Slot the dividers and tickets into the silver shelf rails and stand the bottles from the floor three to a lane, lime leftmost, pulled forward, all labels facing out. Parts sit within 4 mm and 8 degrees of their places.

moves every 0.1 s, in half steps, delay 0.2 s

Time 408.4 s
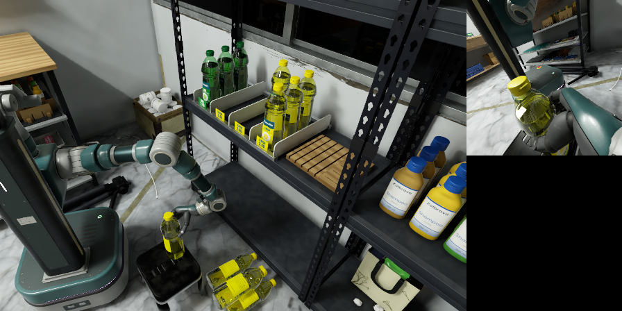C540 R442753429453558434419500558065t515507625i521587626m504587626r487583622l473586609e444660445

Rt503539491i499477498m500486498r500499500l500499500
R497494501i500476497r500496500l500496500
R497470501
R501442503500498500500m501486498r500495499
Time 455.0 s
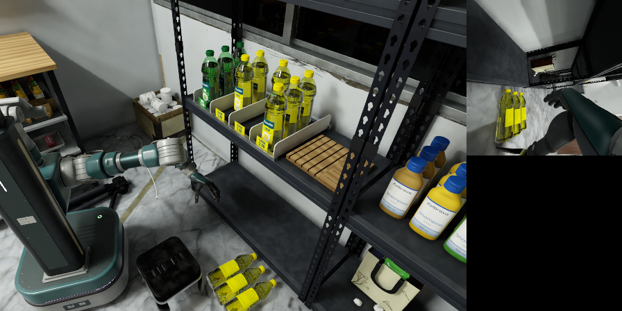C540 R477769477508573433593471480091t515494624i521600626m504600626r487601622l472600604e446676461

R542594436504536465500
R541588426506534466500
R539584421509532468500
R541578418515530470500
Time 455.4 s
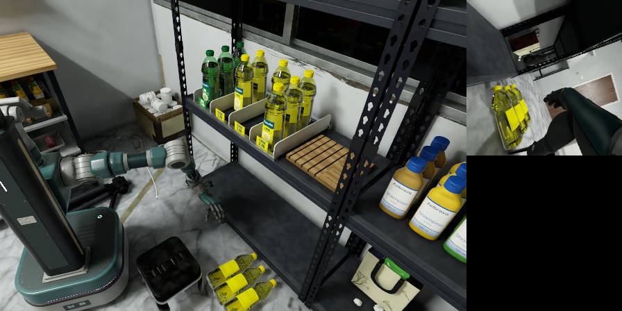C540 R486790463507573432573450454091t515494624i521600626m504600626r487601622l472600604e445693477

R545574415522528471500
R545566420529522478500
R540558428532514484500
R528552444524506491500
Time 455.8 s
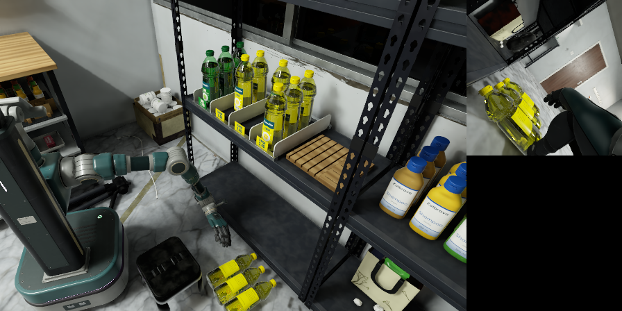C540 R494805447509579439553444436091t515494624i521600626m504600626r487601622l472600604e443705482

R515552458511502497500
R507542472504502500500
R504528481
R501514491
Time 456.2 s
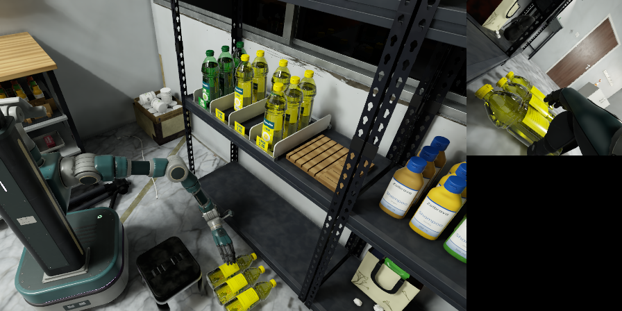C540 R499818436511586451546452426091t515494624i521600626m504600626r487601622l472600604e440718482

R499506497
R501500498
hold
hold
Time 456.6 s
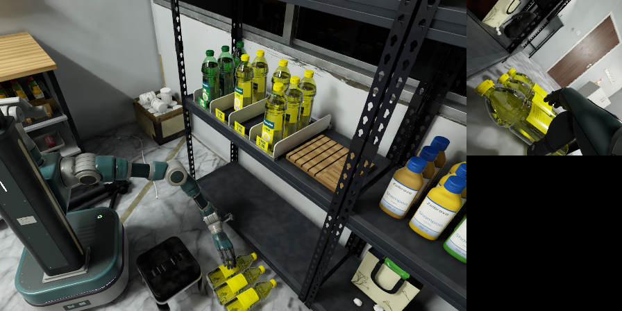C540 R500821435511586451546452426091t515494624i521600626m504600626r487601622l472600604e439721481

hold
R498522487501498498500t500504500i500496500m500496500r500496500l500497502
R500544477502496497500t500510502i500496501m500499500
R501548475t500502500i500499500r500499500l500499500
R503534479t500503501i500499500m500499500r500496500l500497501
